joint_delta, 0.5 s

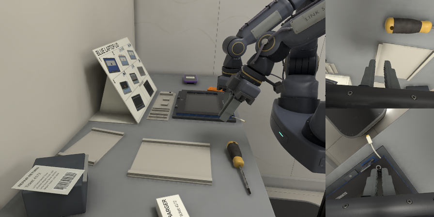R joints -73 49 -50 108 24 50 46, 370 2 53, -1 -1 -100, 54 84 -1, 8. L joints 25 4 32 131 -55 30 51, 408 227 109, 47 3 -88, -7 100 -1, 16. Torso joints 434. Base. Camera 496 910 396, 13 -92 -37, -99 -14 1

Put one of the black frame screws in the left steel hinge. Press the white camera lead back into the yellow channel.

R502500501503501496498497 L498500501501498501504500
